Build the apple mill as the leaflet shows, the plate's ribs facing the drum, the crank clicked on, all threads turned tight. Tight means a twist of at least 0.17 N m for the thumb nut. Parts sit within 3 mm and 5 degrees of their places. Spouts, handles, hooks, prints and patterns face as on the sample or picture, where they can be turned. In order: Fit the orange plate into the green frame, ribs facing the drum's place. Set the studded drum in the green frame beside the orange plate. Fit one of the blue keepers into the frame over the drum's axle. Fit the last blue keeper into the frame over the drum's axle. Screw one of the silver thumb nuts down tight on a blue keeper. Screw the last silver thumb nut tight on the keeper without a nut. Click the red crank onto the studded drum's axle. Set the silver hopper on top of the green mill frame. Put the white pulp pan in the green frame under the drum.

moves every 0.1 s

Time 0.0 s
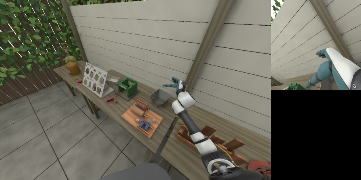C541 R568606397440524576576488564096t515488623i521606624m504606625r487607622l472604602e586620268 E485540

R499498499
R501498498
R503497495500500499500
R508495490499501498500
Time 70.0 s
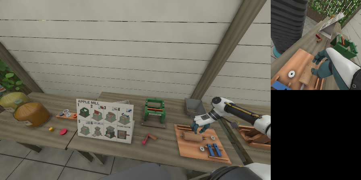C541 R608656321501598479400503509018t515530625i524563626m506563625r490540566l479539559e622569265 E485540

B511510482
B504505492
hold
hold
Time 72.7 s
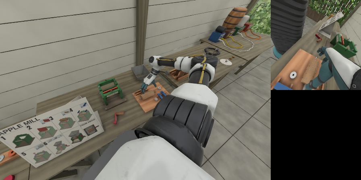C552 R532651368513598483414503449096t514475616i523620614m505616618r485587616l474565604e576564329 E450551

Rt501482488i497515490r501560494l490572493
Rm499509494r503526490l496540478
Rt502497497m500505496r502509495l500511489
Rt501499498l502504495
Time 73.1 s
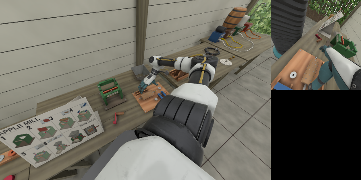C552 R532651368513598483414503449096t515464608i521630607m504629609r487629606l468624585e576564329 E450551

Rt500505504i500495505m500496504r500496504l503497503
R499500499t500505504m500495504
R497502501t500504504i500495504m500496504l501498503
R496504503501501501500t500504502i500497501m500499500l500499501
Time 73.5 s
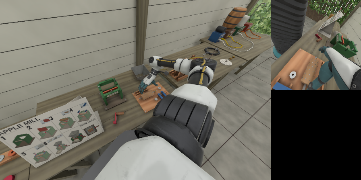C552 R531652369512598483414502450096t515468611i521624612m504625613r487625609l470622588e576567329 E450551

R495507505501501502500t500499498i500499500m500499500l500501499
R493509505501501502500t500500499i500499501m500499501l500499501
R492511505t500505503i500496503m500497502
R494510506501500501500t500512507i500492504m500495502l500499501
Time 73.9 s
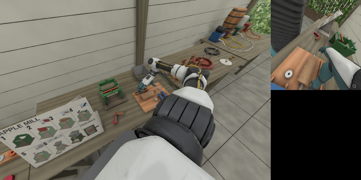C552 R529657371510598484413501451096t515471612i521621614m504623614r487625610l471621588e573578327 E450551

R494509505t500497499i500502499m500501500l500501500
R496505503501500501500t500494497
R497502501t500493497
R499500499m500501499
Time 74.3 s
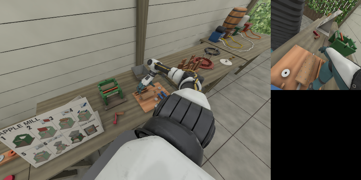C552 R528660373508598485413500451096t515469612i521624612m504625614r487625610l471620589e570585326 E450551

R499499499500500500500
R500498499l500501499
hold
hold
R500500498
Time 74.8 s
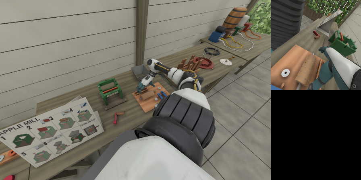C552 R528660373508598485413500451096t515469612i521624612m504625613r487625610l471621588e570585326 E450551

R500503498
R501508497
R501512497
R501515496
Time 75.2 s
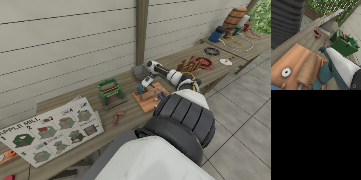C552 R528664372508598485413500451096t515469612i521624612m504625613r487625610l471621588e569588325 E450551

R500516496
R501513497
R500508497
R500503498
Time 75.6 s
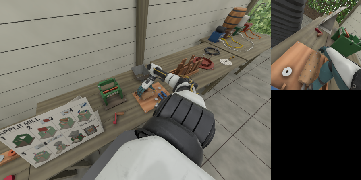C552 R529670372508598485413500451096t515469612i521624612m504625613r487625610l471621588e566593324 E450551

hold
hold
Rt500502501i500496503m500498502r500498502l501497503
Rt500506504i500494505m500495504r500495504l501495505
Rt500505503i500494504r500495504
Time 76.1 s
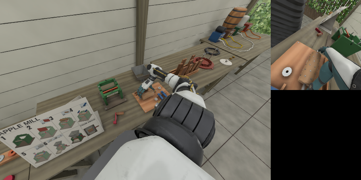C552 R529670372508598485413500451096t515471613i521621615m504623615r487623611l471618591e566593324 E450551

Rt500504502i500493504m500495504r500494504l500496504
Ri500493505m500495504r500494504l500496504
Rt500501501i500495504m500495504r500495504l500495504
Rt500502502i500501499m500494503r500495503l500495504
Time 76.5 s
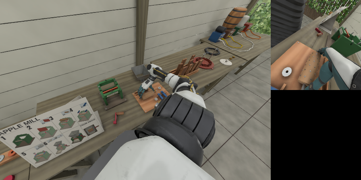C552 R529670372508598485413500451096t515475615i521615619m504616620r487616617l472613596e566593324 E450551

Rt500504502m500494503r500494503l500495503
Rt500502501m500494503r500494503l500495503
Rt500502500i500498501m499500500
Rt500510504i500492504m500497500
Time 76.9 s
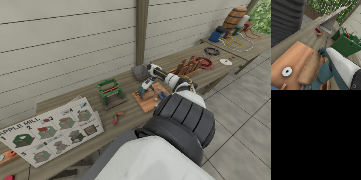C552 R529670372508598485413500451096t515477617i521617618m504613622r488609620l472607600e566593324 E450551

Rt500521506i500486505m500494500
Rt500527507i500485505m500491501
Rt500524506m500490502
Ri499483506m500488503l500499501
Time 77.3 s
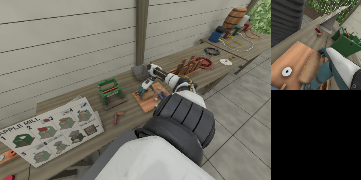C552 R529670372509598485413500451096t516482619i521615619m504614621r488609621l472606600e566593324 E450551

Rt499522505
hold
hold
R500496499
R499491499t498521505i500482506m501487502
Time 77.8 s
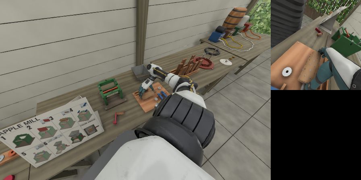C552 R529669372509598485413500451096t516482620i521615619m504614622r488609621l472605601e566593324 E450551

R497483500
R493474500501501500500
R487465501502501500500
R481460501503502501500
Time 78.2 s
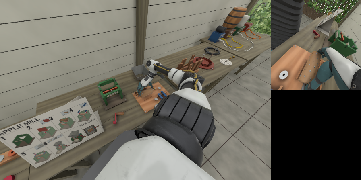C552 R525659372508599487413501451096t515481619i521615619m504614621r488609621l472605601e570585325 E450551

R474456503503502501500
R469456503504502501500
R464457503505502502500t500521504
R462459502505502502500
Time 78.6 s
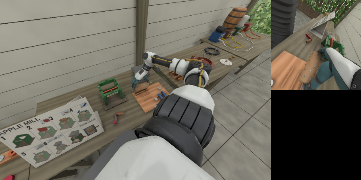C552 R511642374506600493411502454096t515482620i521615619m504614621r488609621l472605601e573572329 E450551

R459461501505502503500
R457464500506502503500
R455469499506502503500
R453473498506501504500
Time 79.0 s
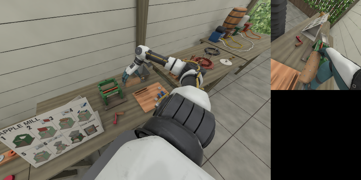C552 R493628375502600501410502457096t516482620i521615619m504614621r488609621l472605601e569576331 E450551

R450478496507500504500t499519505i498481506m501486503
R449483495507499504500
R447489494507498505500
R447494493508498505500t499521505i499483505m501488502
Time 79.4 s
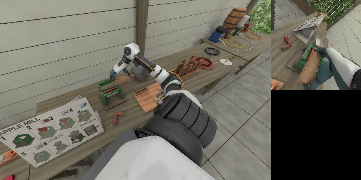C552 R471623374496599511411501455096t515480619i521613620m504612622r488609621l472605601e552594330 E450551

R449501492508497505500
R451506493507496505500
R458512494506495504500
R466516495505496503500
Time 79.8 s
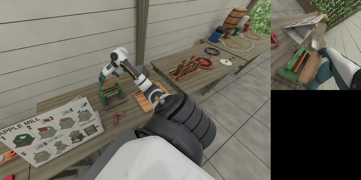C552 R452627372489597519413500450096t516480619i521614620m504613622r488609621l472605601e529608325 E450551

R478516497504497502500
R488514498t498520504
R495511498501499501500
R499507498
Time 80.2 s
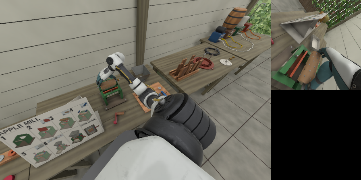C552 R447633372487597522414500448096t516481620i521614619m505613622r488609621l472605601e521612320 E450551

R500502498
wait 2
Rt497518504i499482506m501486503
hold
R501498499
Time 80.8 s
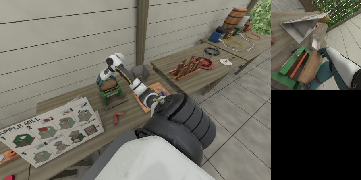C552 R447634372487597522414500448096t516481620i521615619m505614622r488609621l472605601e521612320 E450551

R501500499501501501500
R501502499
R501502499
R501502499
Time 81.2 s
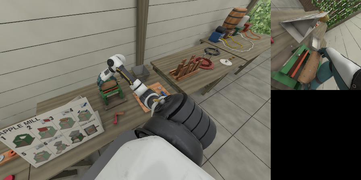C552 R447635372486596522414499449096t516481620i521615619m505613622r488609621l472605601e522613319 E450551

R501503498
R500504498t498517504i498481505
R500503498
R500503498
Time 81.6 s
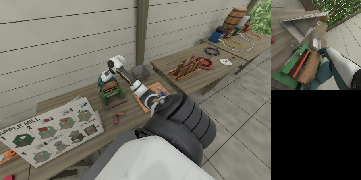C552 R448638372486596522414499449096t516481619i521614619m505613622r488609621l472605601e523614319 E450551

R500503498
R500503498
R500503499
R500503499
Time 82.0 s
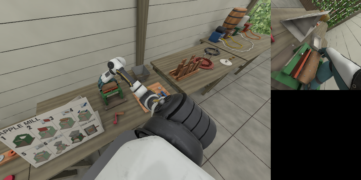C552 R448641372486596522414499449096t516481619i521614619m505613622r488609621l472605601e523614318 E450551

R500503499
R500503498
R500503498
R500503498
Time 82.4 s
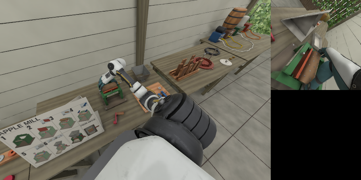C552 R448643372486596522414499449096t516481619i521614619m505613622r488609621l472605601e522615317 E450551

R500503498
R501503498
R501503499
R500503499
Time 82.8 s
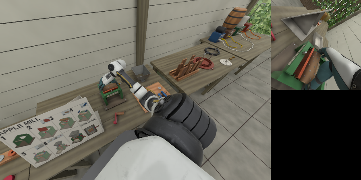C552 R448645372486596522414499449096t516481619i521614619m505613622r488609621l472605601e523615317 E450551

R500503498
R500503498
R500502498
R500501498
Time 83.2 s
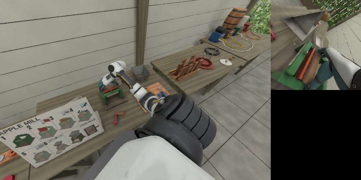C552 R447647372486596522414499449096t516481619i521614619m505613622r488609621l472605601e522616316 E450551

R500497499
R501497499
hold
Rt497517504i500481506m501486503
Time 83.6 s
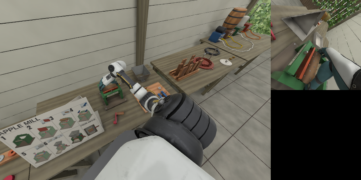C552 R448647372486596522414499449096t516481619i521614619m504613622r488609621l472605601e523616316 E450551

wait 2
R500497498500500500500t497514503i499483505m501488502
R500498498t497508502i499489504m500492501
Rt499503501i500496502m500497501
Rt500499499i500501499m500501499r500501499l500501499
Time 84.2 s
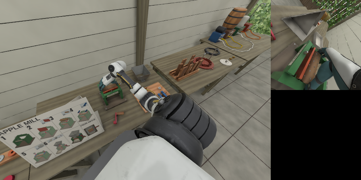C552 R448647372486596522414499449096t516480619i521614619m505613622r488609621l472605601e523616316 E450551

Rt500497498i500503498m500503498r500504498l500503498
Rt500495497i500504497m500505497r500506497l500506496
Rt502492495i500508494m500509493r500509494l500510492
Rt500495496i500504497m500506495r500509494l500509493
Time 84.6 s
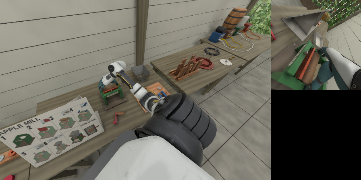C552 R448647372486596522414499449096t516474616i521620616m505619619r487615617l471611597e523616316 E450551

Rt498498498i500501499m500503497r500507495l500506495
Rt498500500m500499500
R500496499l500501499
R500492499
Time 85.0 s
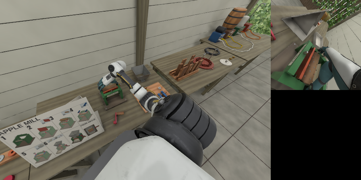C552 R448647372486596522414499449096t515472614i521621615m504622616r487621612l471618592e522616316 E450551

R500485499
R500481499t500501500
R500479499
R500479499
